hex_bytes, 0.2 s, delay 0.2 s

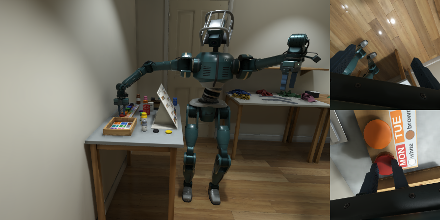R -335 461 1386, 0 100 -2, 100 0 -5, 26. L 598 139 878, 0 100 0, -76 0 -65, 110. Base. Camera 1299, 1 29 96, 100 -2 0

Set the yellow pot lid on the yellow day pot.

7F080879C800800800C30800800800800800800000800800800
